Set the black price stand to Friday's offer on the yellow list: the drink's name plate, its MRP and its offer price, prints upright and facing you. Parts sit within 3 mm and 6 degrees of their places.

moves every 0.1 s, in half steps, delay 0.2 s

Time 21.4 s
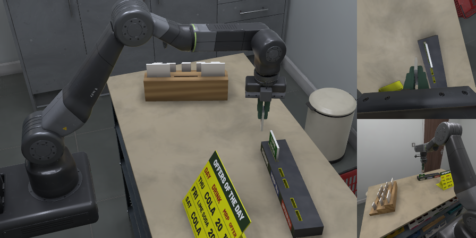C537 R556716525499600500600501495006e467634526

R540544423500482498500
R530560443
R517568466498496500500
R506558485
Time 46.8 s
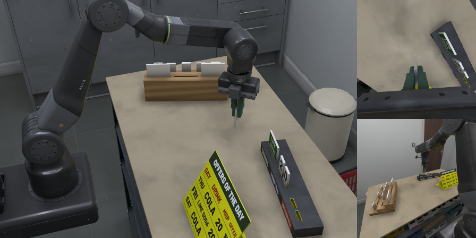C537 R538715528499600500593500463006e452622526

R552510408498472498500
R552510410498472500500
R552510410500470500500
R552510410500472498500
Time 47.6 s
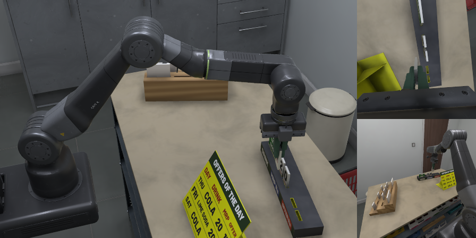C537 R562721488499600500600501504006e474641509

R529550449
R516550472
R506542489498500500500
R500528498
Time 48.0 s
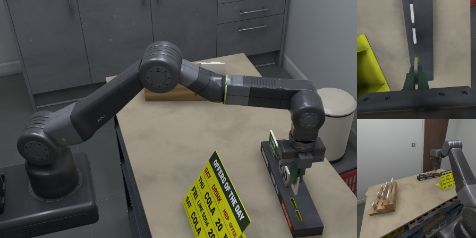C537 R569731476500600501600500509006e483652503

hold
hold
R496498501
hold
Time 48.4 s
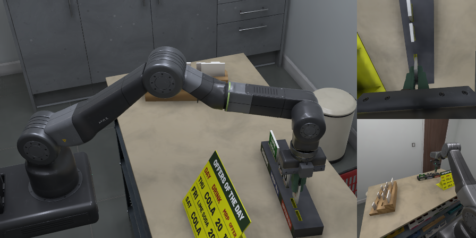C537 R570735475500600500600500509006e484654503

R498498502
hold
hold
R497498506
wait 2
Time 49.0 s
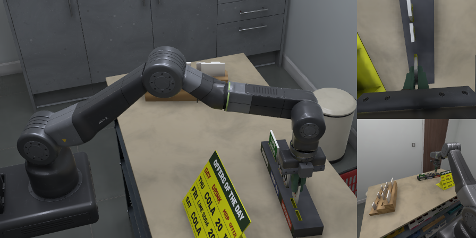C537 R569735475500600500600500509006e484654503

hold
R496508501
R494518501
R496524499
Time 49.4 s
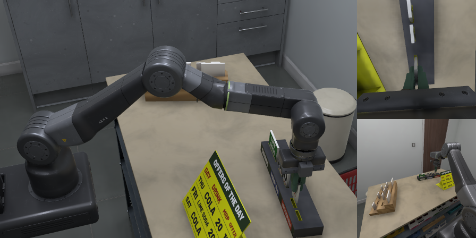C537 R569736476500600500600500509006e484654503

R498524500
R498524502
R498520502
R496512501
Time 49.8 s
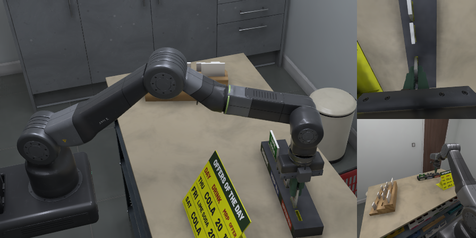C537 R569741475500600500600500509006e485655503

hold
hold
hold
hold
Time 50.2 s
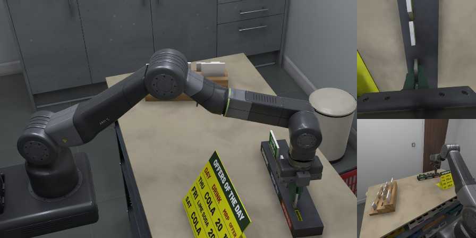C537 R569744476500600500600500509006e485656503

R498498502500498500521
hold
R498500502500500500500
hold
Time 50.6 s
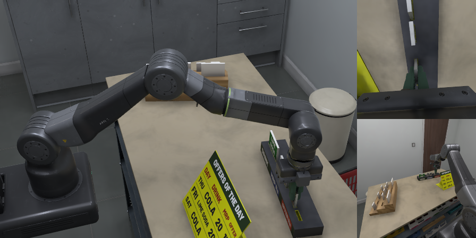C537 R569744476500600500600500509006e485656503

hold
R498484502
R498468502
R497452506
